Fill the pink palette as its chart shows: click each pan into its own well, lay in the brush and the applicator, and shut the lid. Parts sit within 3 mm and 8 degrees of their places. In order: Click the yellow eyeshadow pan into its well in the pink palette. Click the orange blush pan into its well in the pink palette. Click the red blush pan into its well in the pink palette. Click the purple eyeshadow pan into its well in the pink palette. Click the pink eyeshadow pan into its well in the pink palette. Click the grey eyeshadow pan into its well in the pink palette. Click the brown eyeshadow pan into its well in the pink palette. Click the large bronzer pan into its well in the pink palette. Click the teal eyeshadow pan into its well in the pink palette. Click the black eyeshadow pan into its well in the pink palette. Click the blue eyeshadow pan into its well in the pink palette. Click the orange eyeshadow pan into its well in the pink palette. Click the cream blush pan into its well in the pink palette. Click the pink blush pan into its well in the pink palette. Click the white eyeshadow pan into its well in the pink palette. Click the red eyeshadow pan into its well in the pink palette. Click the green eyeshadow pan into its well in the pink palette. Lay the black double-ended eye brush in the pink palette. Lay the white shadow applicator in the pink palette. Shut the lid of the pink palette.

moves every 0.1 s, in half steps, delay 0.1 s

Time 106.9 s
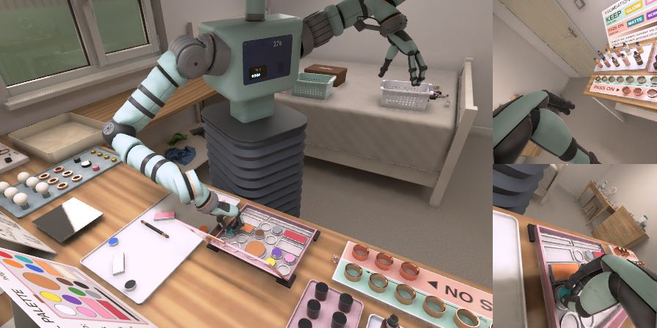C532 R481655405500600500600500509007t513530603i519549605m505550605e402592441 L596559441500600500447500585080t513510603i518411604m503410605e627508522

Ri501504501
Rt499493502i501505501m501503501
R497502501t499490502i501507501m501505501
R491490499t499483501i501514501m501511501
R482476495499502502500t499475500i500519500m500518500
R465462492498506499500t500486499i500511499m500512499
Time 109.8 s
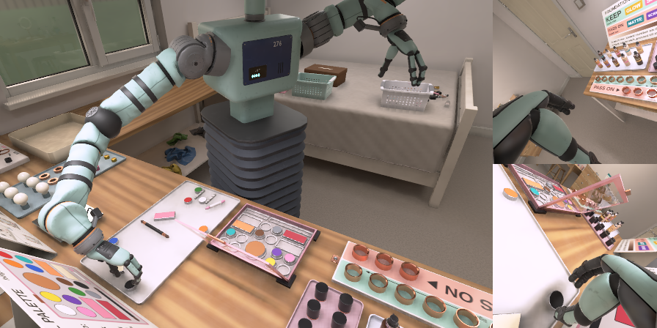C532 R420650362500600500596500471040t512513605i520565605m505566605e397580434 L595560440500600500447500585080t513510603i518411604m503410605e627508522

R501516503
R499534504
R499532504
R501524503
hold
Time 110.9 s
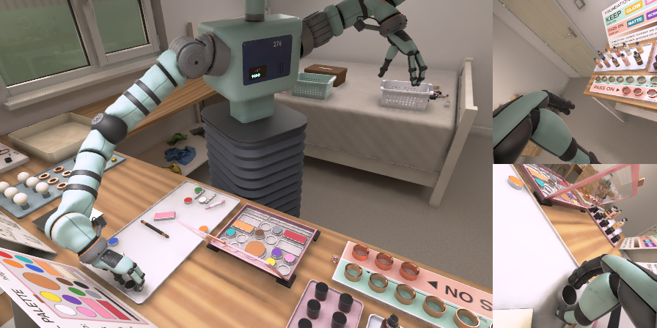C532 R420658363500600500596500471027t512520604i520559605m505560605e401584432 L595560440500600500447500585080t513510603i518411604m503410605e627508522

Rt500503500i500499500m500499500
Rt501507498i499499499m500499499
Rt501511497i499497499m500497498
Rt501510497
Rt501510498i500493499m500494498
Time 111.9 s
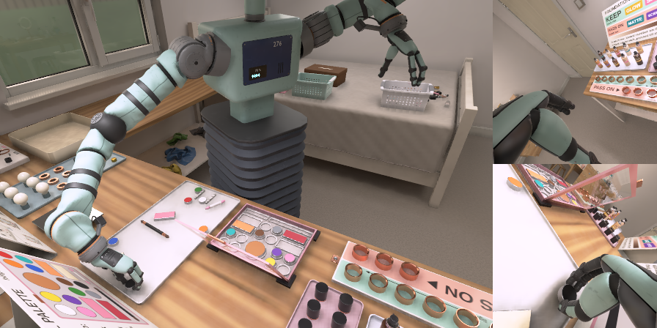C532 R420655363500600500596500472021t513523604i521557605m505557605e399582433 L595560440500600500447500585080t513510603i518411604m503410605e627508522

R523454534500490500500e471480529
R539456554500486500500
R549462572500484500500
R556472579501482498500
R562482581501482498500
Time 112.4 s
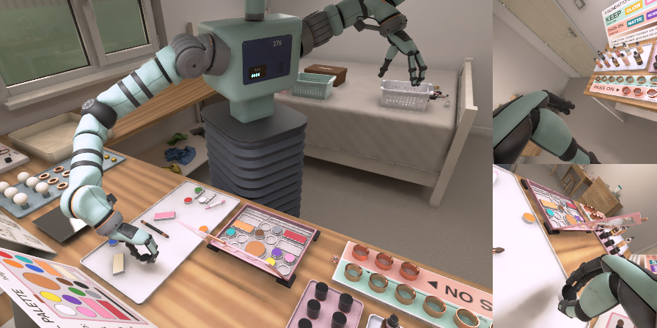C532 R431646378499600499599501485021t513523604i521557605m505557605e390576444 L595560441500600500447500585080t513510603i518411604m503410605e627508522

R569490578501482498500
R575494572501484498500
R580498564501484498500e503514509
R587500554501484498500
R593504544501486498500
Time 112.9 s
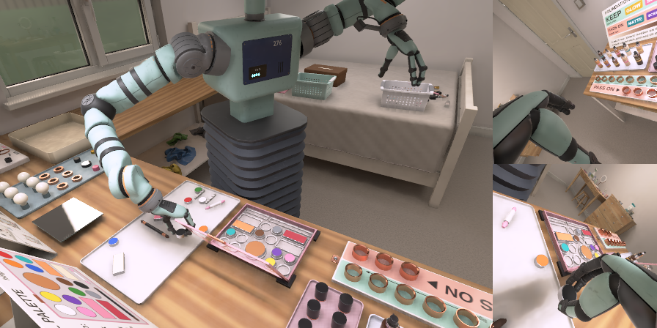C532 R452645396499600499600501500021t513523604i521557605m505557605e389577448 L596560440500600500447500585080t513510603i518411604m503410605e627508522

R596506536501488498500
R597506530501488498500
R599508528501488498500
R597508527501488498500
R597508527498490499500
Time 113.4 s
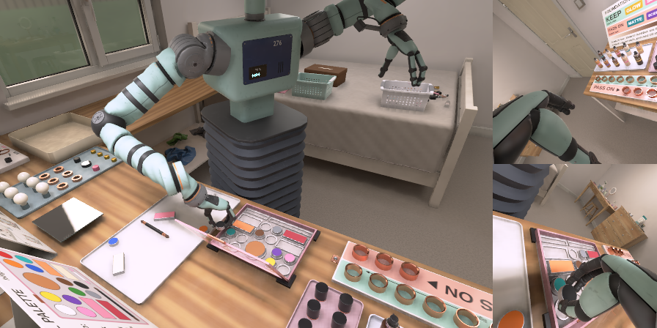C532 R479648404500600500599500512021t513523604i521557605m505557605e399587439 L596560440500600500447500585080t513510603i518411604m503410605e627508522

R599508528498490499500
R594506528501488498500
R580504523501490498500
R565504518500494500500
R548502514498494499500
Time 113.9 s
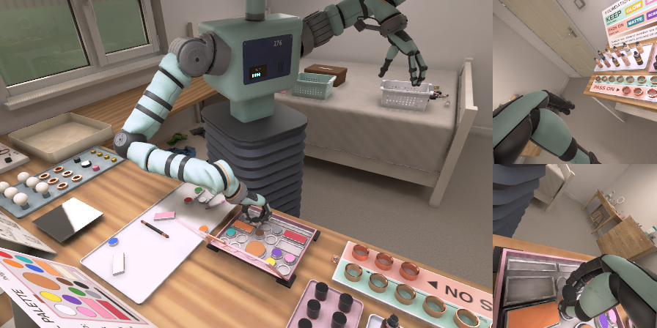C532 R503651409499600500598501520021t513523604i521557605m505557605e415598431 L596560440500600500447500585080t513510603i518411604m503410605e627508522

R531500511
R515498507
R502498504
R499498502
hold
hold
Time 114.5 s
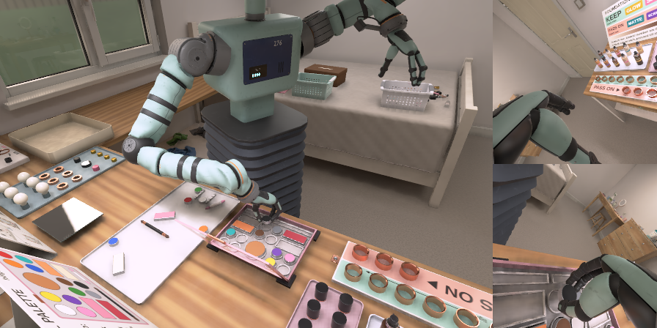C532 R507651411500600500598500522021t513523604i521557605m505557605e418600430 L596560440500600500447500585080t513510603i518411604m503410605e627508522

hold
hold
R497498501
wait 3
R499510502
R499522502502500501500t501511497i498495498m500496499
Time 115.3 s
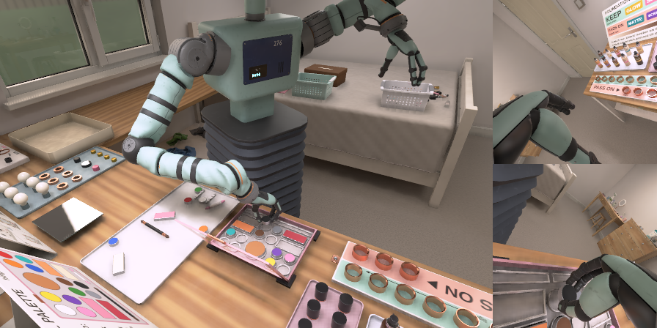C532 R507652410500600499598500522021t513523604i521557605m505557605e418600431 L596560441500600500447500585080t513510603i518411604m503410605e627508522

R499522502
R499514502t500508498i499496499m500497500
Rt500503500i500498500m500499500
Rt500499500i501500500m500500499
Rt500498500i501501500m500501499
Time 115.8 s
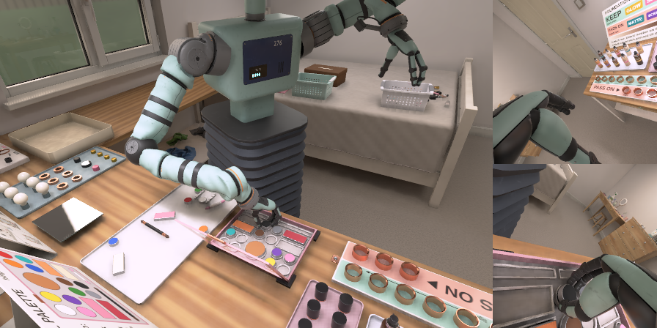C532 R507656411500600501598500522023t513522605i520557605m505558605e419601432 L596560440500600500448500585080t513510603i518411604m503410605e627508522

Rt500498500i500502500m500502500
Rt500498500i500502500m500502500
Ri500502500m500502500
Rt500498500m500501500
Ri500501500
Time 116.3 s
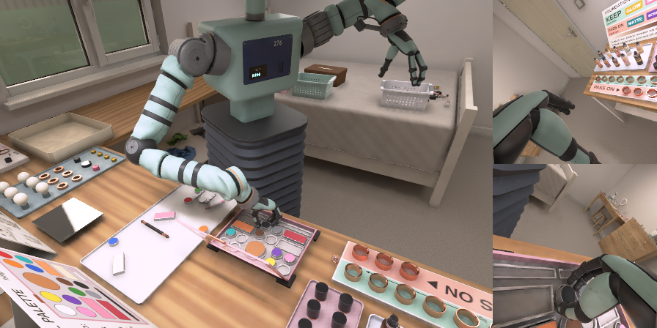C532 R507656411500600500598500522028t512519605i521560605m505561605e419601432 L596560440500600500447500585080t513510603i518411604m503410605e627508522

R499488502
R499480502t500504500i499497500m500498500
R499484502t500506500i499495500m500496500
hold
Rt500505500i500495500m500496500
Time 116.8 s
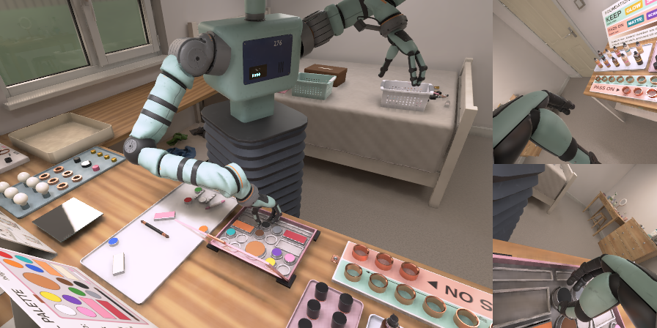C532 R506654411500600500598500522021t512523605i520556605m505558605e418600431 L596560441500600500447500585080t513510603i518411604m503410605e627508522

Ri500496500m500496500
Rm500496500
Rt500502499i500499500m500499500
Rt501507498i500497499m500498499
Rt500501500i500499500m500501500
R500502500t500504499i500498499m500498499
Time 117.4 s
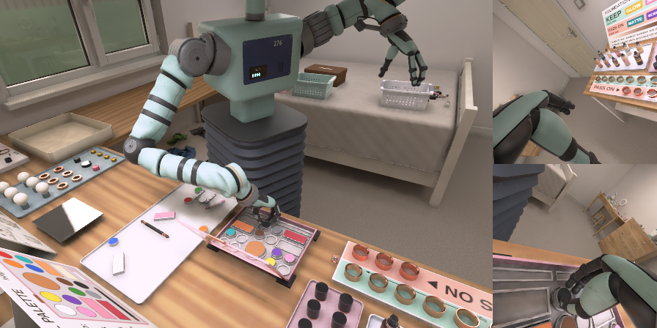C532 R507654411500600500598500522011t513529604i520552605m505553604e418600431 L596560441500600500447500585080t513510603i518411604m503410605e627508522

R501506503t500506498i500497499m500497499
R501508503t501509497i499496499m500495499
R499508502t500496501i500502501m500500501
hold
R497502501t499491503i501504502
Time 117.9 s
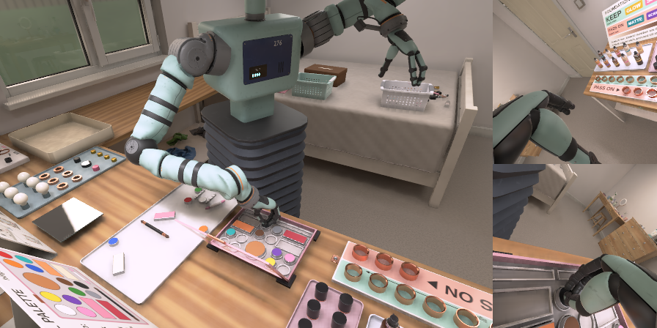C532 R507656411500600500598500522003t513534602i519549604m505550604e419601431 L596560441500600500447500585080t513510603i518411604m503410605e627508522

Rt499492503i501505502m500503502
Rt499492502
R496502499t499489502i501509502m501505502
R487492498500498500500t499481501i501516501m501512501
R475480498t500478500i501519500m501518500
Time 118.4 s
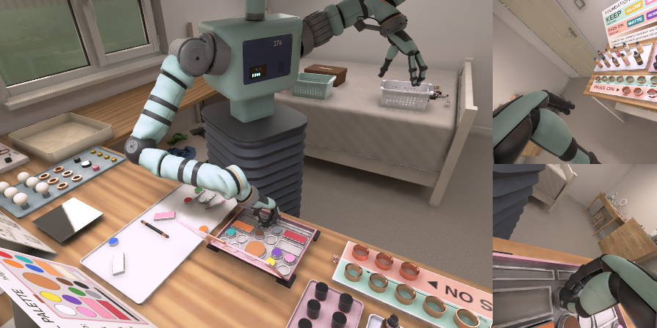C532 R506655410500600500597500523021t512522605i520556606m506556606e418600431 L596560441500600500448500585080t513510603i518411604m503410605e627508522

R456472498500496500500t500489499i500513499m500513499
R437470495500492500500t500497499i500504499m499505499
R418480494500490500500t500503500i500499500m499499500
R403494492500490500500i500497500
R397502490500490500500m500498500
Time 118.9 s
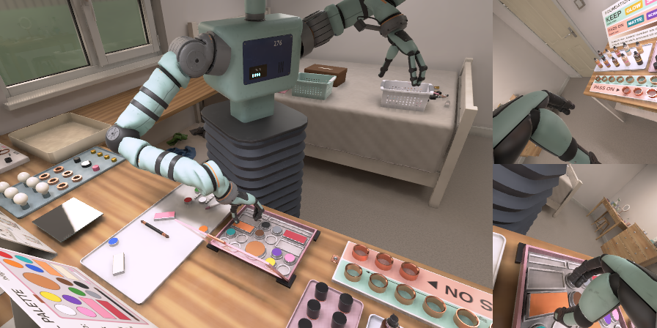C532 R487650409500600500596500529041t513513605i520566605m505566605e404589434 L596560441500600500448500585080t513510603i518411604m503410605e627508522

R398506488500490500500
R398506491501490503500
R397502490501490503500
R397500490500490500500
R397498490500490500500
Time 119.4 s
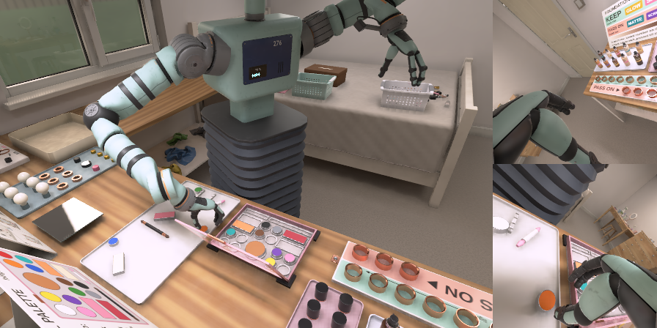C532 R458651406500600500592500538039t513514605i520565605m505565605e392576440 L596560440500600500448500585080t513510603i518411604m503410605e627508522

R397498490499488502500
R398498491499488502500
R398496491501490503500e485472512
R397496490501490503500
R397496490499488502500
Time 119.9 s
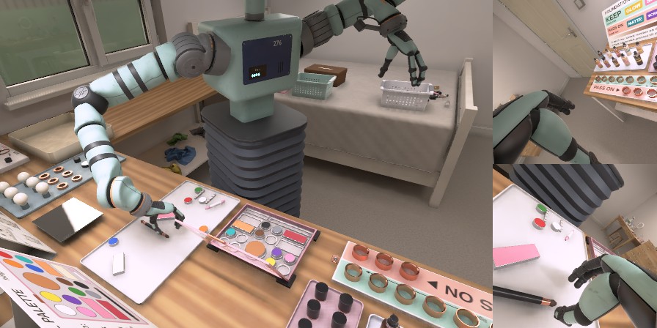C532 R430651403500600500588500547039t513514605i520565605m505565605e387566444 L596560440500600500448500585080t513510603i518411604m503410605e627508522

R397494490499488502500
R398492491501490503500
R400494492501490503500
R413494494499490502500
R432496494499492502500
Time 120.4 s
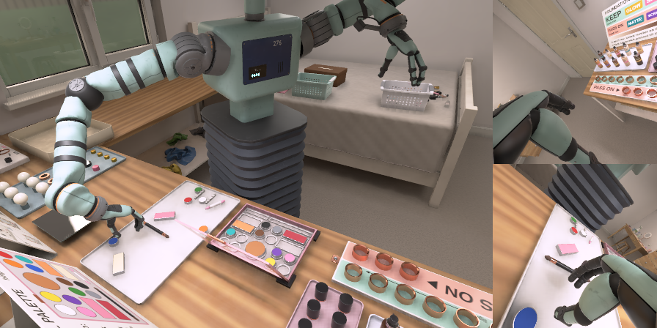C532 R402650400501600500583500556039t513514605i520565605m505565605e386562442 L595560440500600500448500585080t513510603i518411604m503410605e627508522

R450496496501494503500
R467496500
R483496501
hold
hold
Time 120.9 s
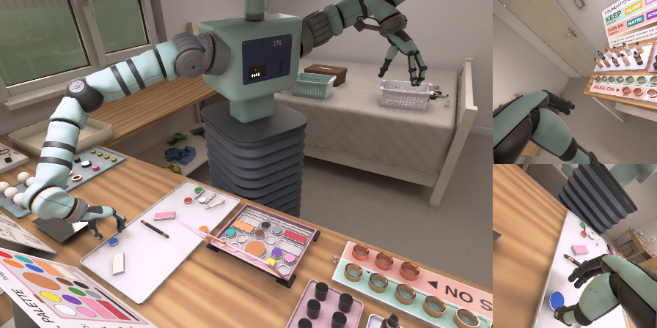C532 R394650400500600500582500558039t513514605i520565605m505565605e387562440 L595560440500600500447500585080t513510603i518411604m503410605e627508522

hold
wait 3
R503496502
hold
hold
hold
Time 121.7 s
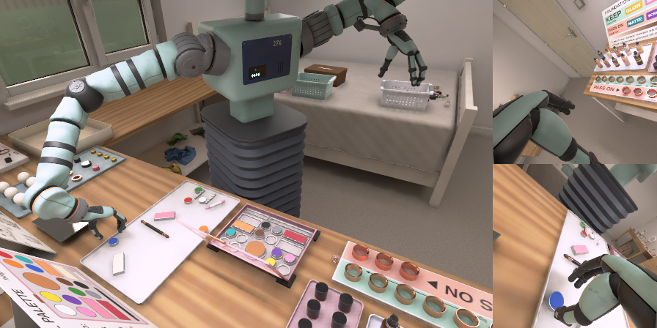C532 R395650399499600500582500558039t513514605i520565605m505565605e387562440 L595560440500600500448500585080t513510603i518411604m503410605e627508522

R499518502
R500536500
R501534498
R502524501500498500500
R502510501
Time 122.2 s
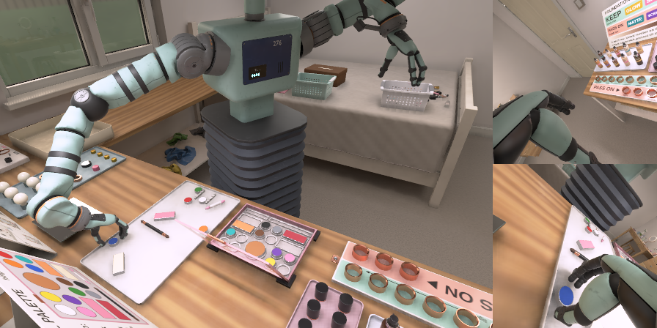C532 R394657399500600500581500558039t513514605i520565605m505565605e390569438 L595560440500600500448500585080t513510603i518411604m503410605e627508522

R501500503
hold
Rt500503500i500497500m500497500
Rt500508500i500492500m500492500
Rt500512500i500488500m500488500
